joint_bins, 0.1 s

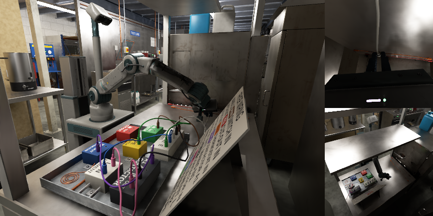R joints 14 53 7 62 48 73 58, 737 48 78, 13 77 -63, -98 2 -19, 10. Torso joints 438. Base. Camera 865 -840 356, -39 88 -28, 91 41 1

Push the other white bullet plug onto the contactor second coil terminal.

132 121 128 133 126 127 117 0 128 128 128 128
